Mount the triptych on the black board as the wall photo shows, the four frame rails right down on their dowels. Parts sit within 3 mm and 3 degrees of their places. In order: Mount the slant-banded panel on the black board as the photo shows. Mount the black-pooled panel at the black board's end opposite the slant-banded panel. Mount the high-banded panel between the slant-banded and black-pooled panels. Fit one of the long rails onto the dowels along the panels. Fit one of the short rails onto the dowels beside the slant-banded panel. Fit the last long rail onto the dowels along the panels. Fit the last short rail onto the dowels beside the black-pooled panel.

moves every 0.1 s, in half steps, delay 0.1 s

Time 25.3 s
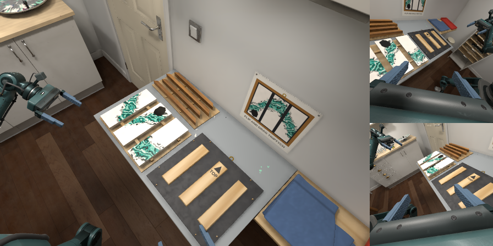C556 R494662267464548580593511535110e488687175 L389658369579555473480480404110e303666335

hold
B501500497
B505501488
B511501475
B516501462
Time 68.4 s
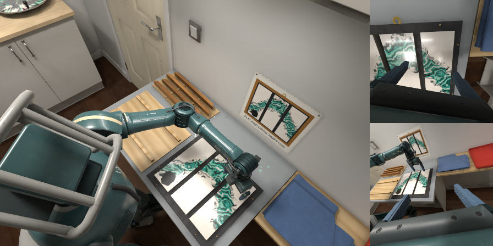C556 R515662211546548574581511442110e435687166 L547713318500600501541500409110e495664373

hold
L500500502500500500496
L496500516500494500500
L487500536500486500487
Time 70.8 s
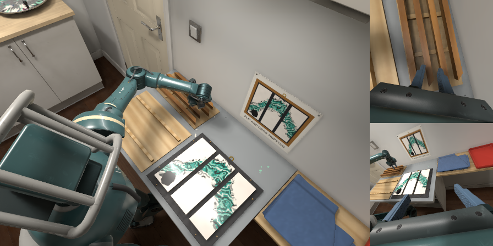C556 R515662212546548574581511442110e435687166 L510717435484587546594500533030e445658419

L465506609526460513500
L468508595522464513500
L478508565514476510500
L489508538508488506500
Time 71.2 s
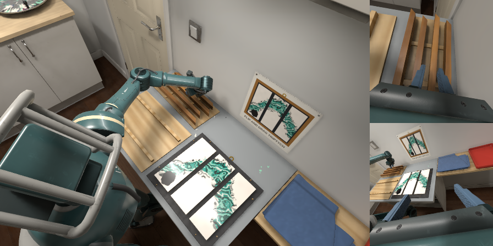C556 R515662212546548574581511442110e435687166 L502718457463577552581500558030e450661417

L498504516504496502500
hold
hold
hold
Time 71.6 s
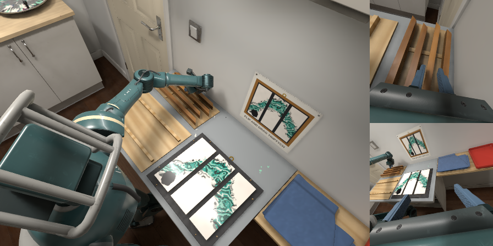C556 R515662212546548574581511442110e435687166 L501719460460575553579500561030e452661417

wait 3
L498508500
L496518502
L494528506
L494532508
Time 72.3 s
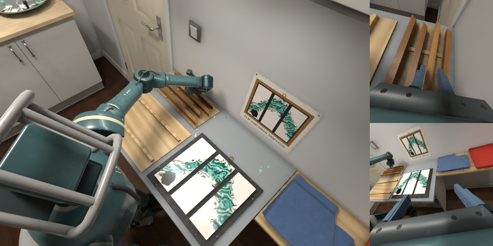C556 R515662212546548574581511442110e435687166 L501721460460575553579500561030e452662416

L494528508
L496518506
L498510502
hold
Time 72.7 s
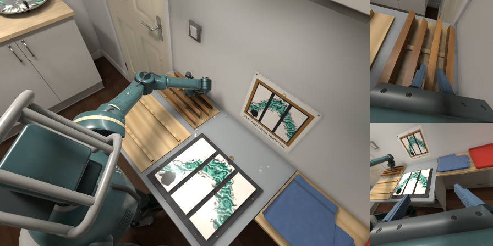C556 R515662212546548574581511442110e435687166 L500726462460575553579500561030e452664416

hold
L500498500500500500470
hold
L500500500
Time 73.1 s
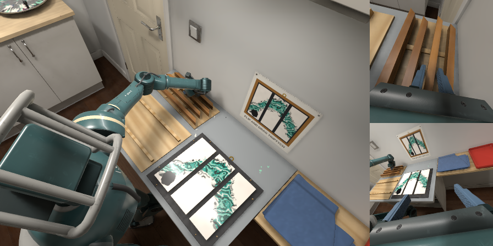C556 R515662212546548574581511442110e435687166 L500726462460575553579500561020e452664416

hold
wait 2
L500492500
L500482500
L500462502
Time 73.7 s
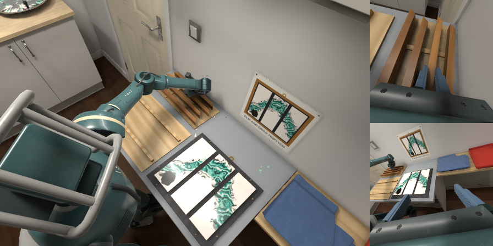C556 R515662212546548574581511442110e435687166 L500725462460575552579500561019e451663416

L500450500
L500452500
L500466500
L500482500
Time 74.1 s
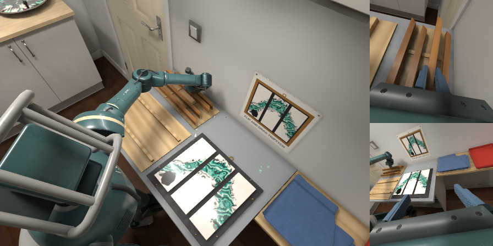C556 R515662212546548574581511442110e435687166 L500716462460575553579500561019e450660418

hold
hold
hold
hold
hold
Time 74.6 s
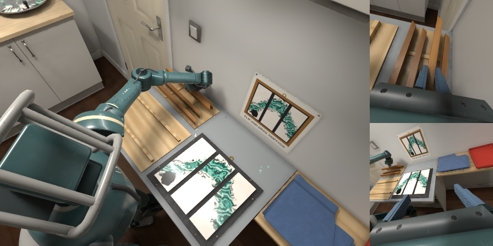C556 R515662212546548574581511442110e435687166 L500715462460575552579500561019e450660418

hold
L500498484500510500500
L499494462500522500500
L498490432500540500500
L500488406500554500500
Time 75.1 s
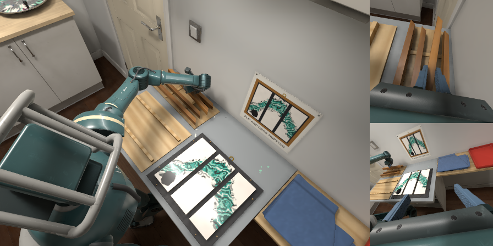C556 R515662212546548574581511442110e435687166 L500714454469575558588500547019e443658420

L503490388500566500500
L507492380498572502500
L513496380498576502500
L519496380500578502500
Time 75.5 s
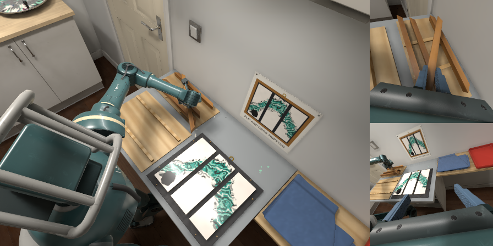C556 R515662212546548574581511442110e435687166 L501713430501575566600500498019e433655422

L525496385500578500500
L529498389500578500500
L535498395500578500500
L539498399500578500500
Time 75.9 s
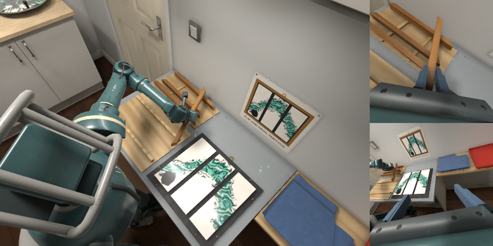C556 R515662212546548574581511442110e435687166 L507712406537575555583501444019e430655422

L543498403500578500500e500494500
L546498405500578500500
L552498409500578500500
L556500415500578500500
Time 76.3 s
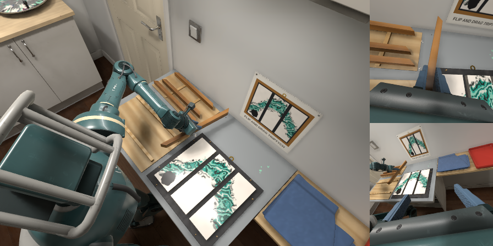C556 R515662212546548574581511442110e435687166 L516712386561575527539501408019e430655422

L562502420500578500500
L568500424500578500500
L574500428500576500500
L578502432498576500500e562498490
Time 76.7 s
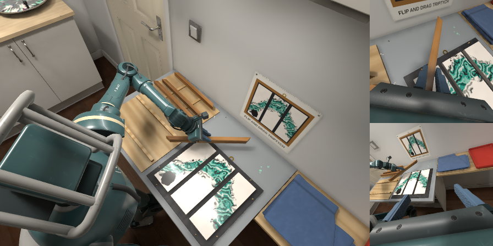C556 R515662212546548574581511442110e435687166 L528712371565575494490502401019e434656422

L576504442498572500500e572494484
L575502452500566498500e577500478
L569508458500558498500e579508472
L565516462500554498500
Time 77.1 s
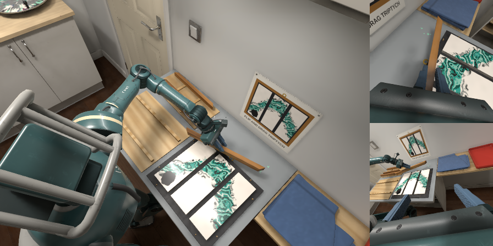C556 R515662212546548574581511442110e435687166 L545714358552575460439501421019e453656417

L551528471500542498500
L528540483500524498500
L508542494500510498500
L500532498
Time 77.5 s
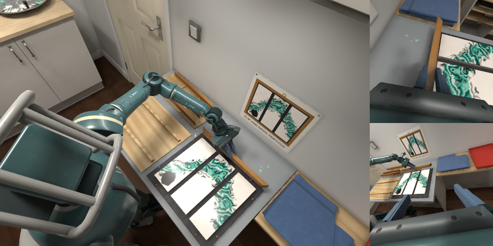C556 R515662212546548574581511442110e435687166 L552722354543575450423501436019e462662412

L500518500
hold
hold
hold
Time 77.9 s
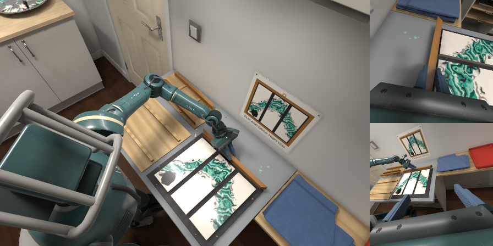C556 R515662212546548574581511442110e435687166 L552724354543575450423502436019e462663411

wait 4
L500500500
L498502500
hold
L496502500
L498502500
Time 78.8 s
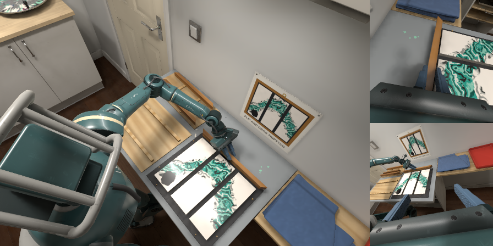C556 R515662212546548574581511442110e435687166 L552724354543575450423502436019e462663411

L498504500
L500508498
L500512498
L500512500
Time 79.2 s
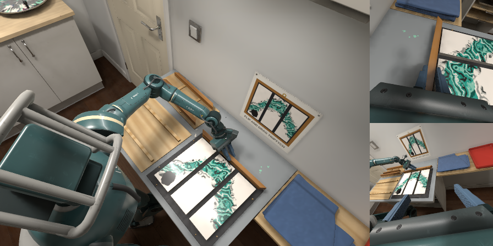C556 R515662212546548574581511442110e435687166 L552726354543575450423502436019e462663411

L500512500
L500510500
L500508500
L500502502
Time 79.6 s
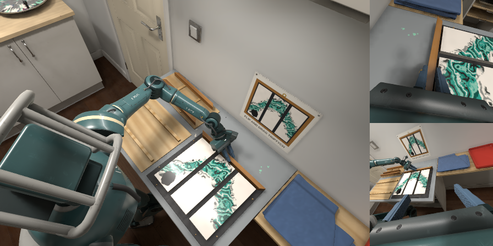C556 R515662212546548574581511442110e435687166 L552728354543575450423502436019e462665411

hold
L500500500
hold
hold
L500500500500500500511
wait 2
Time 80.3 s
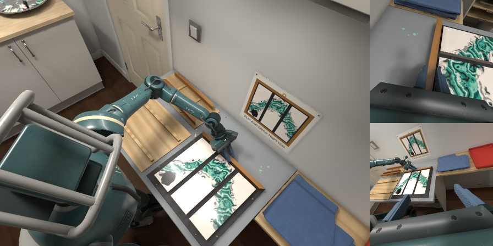C556 R515662212546548574581511442110e435687166 L552728354543575450423502436023e462665411

hold
L500494500
L500482500
L498464504
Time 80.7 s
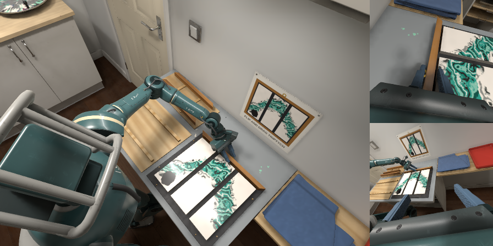C556 R515662212546548574581511442110e435687166 L552727354543575450423501436030e462664411

L496448512502500502500
L487448534506500504500
L476462565510500506500
L466482593514500508500
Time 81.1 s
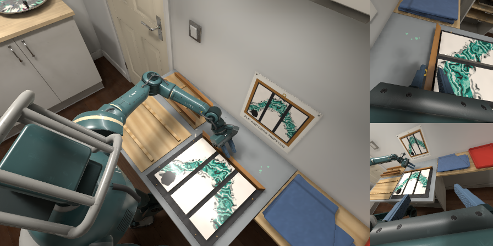C556 R515662212546548574581511442110e435687166 L550718359542577452423502436030e458659415

L459494609518502510500
L457500617520502511500e453474521
L455502621520500511500
L455504623520500513500
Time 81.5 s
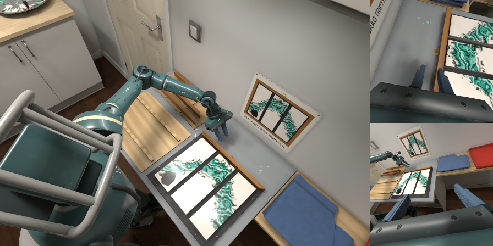C556 R515662212546548574581511442110e435687166 L542716379537584461423504437030e450655418

L455504621520500513500
L455502621520500511500
L455502621520500511500
L455504621520500511500
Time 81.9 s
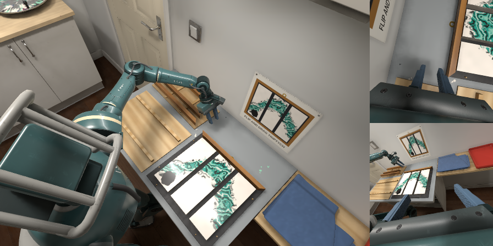C556 R515662212546548574581511442110e435687166 L533717404530592473422507437030e442653421

L455504619522498513500
L453504621522498513500
L455502619520498511500
L455504621520498511500
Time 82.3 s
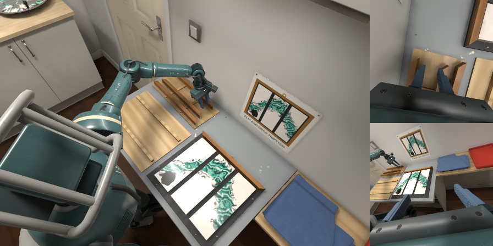C556 R515662212546548574581511442110e435687166 L522718433521597489422510438030e438652422

L453504621522498511500
L457504613520498511500e510496498
L461508603518498510500e520498497
L470510579514500508500e520500497
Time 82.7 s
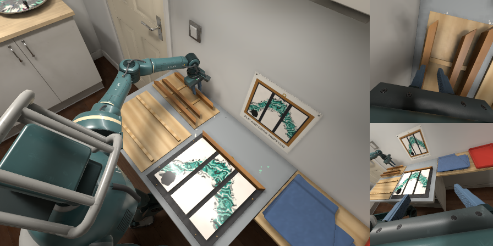C556 R515662212546548574581511442110e435687166 L512718458514599503422513439030e440651421

L481514548510500504500
L493508522
hold
L502502500
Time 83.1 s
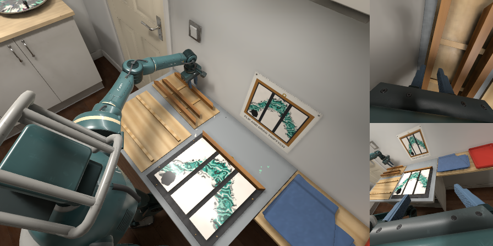C556 R515662212546548574581511442110e435687166 L509720467511599508422514439030e442652421

hold
hold
L500500500
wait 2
L500508500
L502516502
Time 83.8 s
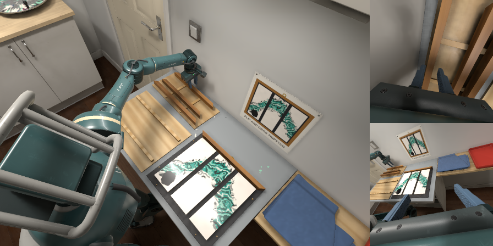C556 R515662212546548574581511442110e435687166 L509721467511599509422514439030e442652421

L504526502
L506532504
L504528504
L502518502
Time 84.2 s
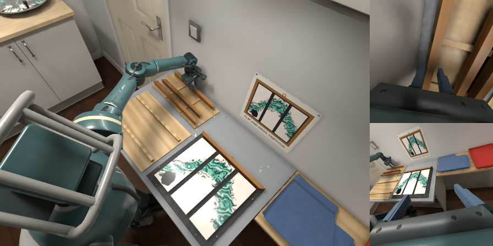C556 R515662212546548574581511442110e435687166 L510726468511599509422514439030e444654420

L500508500
hold
L502500500
L500500502500500500470
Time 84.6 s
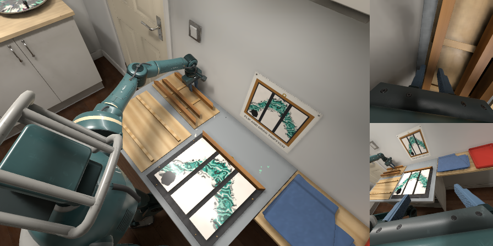C556 R515662212546548574581511442110e435687166 L510728468511599509422514439030e445655420

L500500500
hold
hold
hold
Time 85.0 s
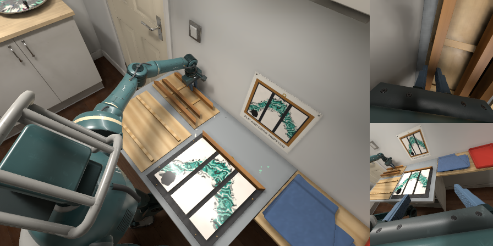C556 R515662212546548574581511442110e435687166 L510728468511599509422514439020e445655420

hold
L500494500
L500482498
L498464498
L494450496
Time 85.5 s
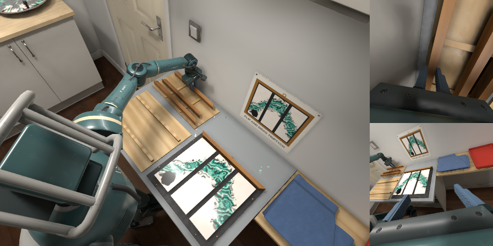C556 R515662212546548574581511442110e435687166 L510726468511599509422514439020e444654420

L492452496
L494466496
L498482498
hold
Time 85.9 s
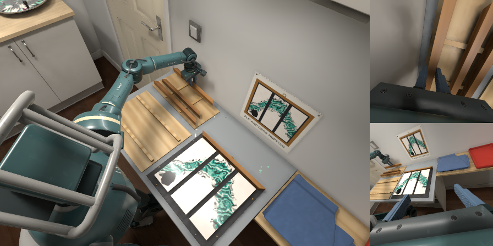C556 R515662212546548574581511442110e435687166 L509717467511599509422514439019e440651421

hold
hold
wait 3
L504498482500496500500
L509494462500490502500
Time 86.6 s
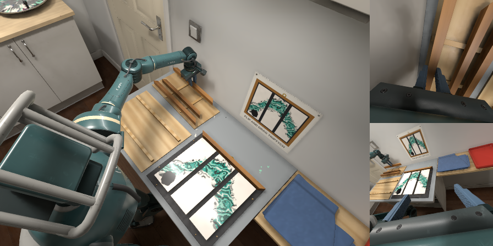C556 R515662212546548574581511442110e435687166 L509717467511599509422514439019e440651421

L516490432500482502500
L522490407498476500500
L527490387498472500500
L529492381496470500500
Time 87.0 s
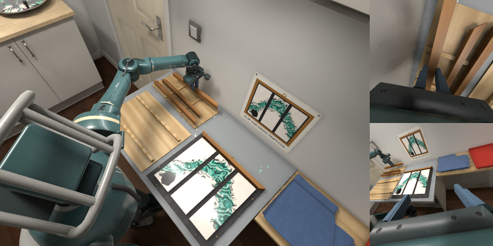C556 R515662212546548574581511442110e435687166 L512715451509599510431514429019e436650422

L529494379496468502500
L529494379496468502500
L529494379498468500500e534492495
L527496379498468500500e538492491
